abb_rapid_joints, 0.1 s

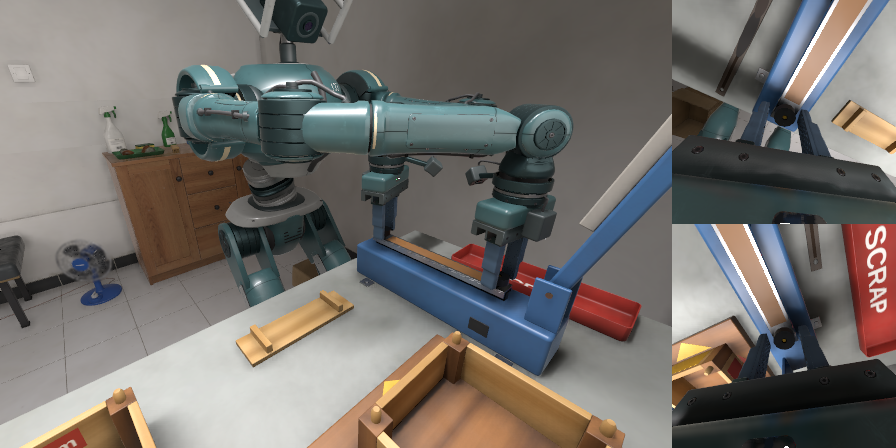R joints 91 2 -93 49 -88 89 -121, 578 -13 887, 0 -1 -100, 19 98 -1, 39. L joints 85 15 -87 110 -94 94 109, 348 -9 886, 1 2 -100, 24 -97 -2, 39. Torso joints 326. Base. Camera 714 -455 1149, -69 60 -40, 66 75 -2
T_ROB_R: MoveAbsJ [90.5,1.9,-92.6,49.5,-88.2,88.7,-121.4], vmax, fine, tool0;
T_ROB_R: g_MoveTo 39.2;
T_ROB_L: MoveAbsJ [85.4,14.6,-87.0,110.0,-93.8,94.3,109.1], vmax, fine, tool0;
T_ROB_L: g_MoveTo 38.8;
Set_torso [326.3];
Set_base [0.0,0.0,0.0];

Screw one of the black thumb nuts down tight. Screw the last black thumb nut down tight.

T_ROB_R: MoveAbsJ [90.4,1.7,-92.3,49.0,-88.3,89.0,-150.0], vmax, fine, tool0;
T_ROB_L: MoveAbsJ [84.7,14.5,-86.3,110.0,-94.4,94.9,137.9], vmax, fine, tool0;
